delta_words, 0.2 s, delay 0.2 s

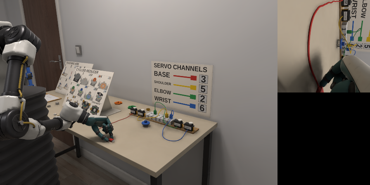R -161 479 924, 57 68 -46, 63 0 78, 6, tips 15 32 124, 15 62 126, 7 44 74, -10 40 66, -22 39 59. Base. Camera 492, -1 27 96, 100 4 0

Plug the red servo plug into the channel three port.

R right 0 close 6t501514496i502485496m500500497r500500497l501500497 B500500500
